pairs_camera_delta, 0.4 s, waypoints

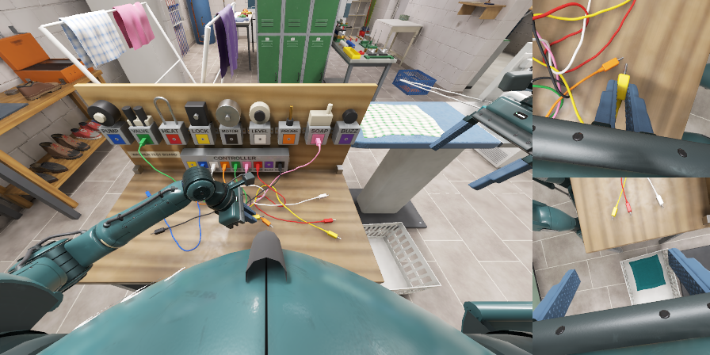R 403 -32 377, -43 61 66, -1 -74 68, 110. L -43 118 535, 50 50 71, 15 75 -64, 12. Base. Head 0 49. Camera 577, 0 -66 -75

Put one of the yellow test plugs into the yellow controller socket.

L: position x=-126 y=-32 z=+12 rotation rx=-0.4 ry=-15.8 rz=-18.4 grip=-12 | base forward=+0 left=+0 turn_left=+0.0
